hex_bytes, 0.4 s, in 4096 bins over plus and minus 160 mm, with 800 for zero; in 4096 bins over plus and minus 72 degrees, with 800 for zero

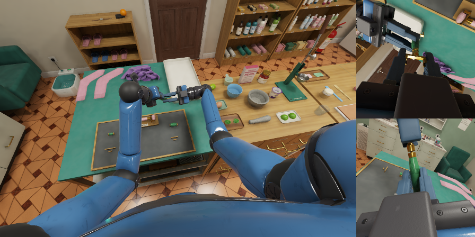R -71 575 507, -97 1 -23, -19 -55 81, 18. L -98 523 467, 26 77 59, -91 40 -13, 35. Base. Camera 839, 0 83 55, 100 0 0

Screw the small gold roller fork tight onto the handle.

800800800800800800FFF8008008007FC7FB7F1842800800800
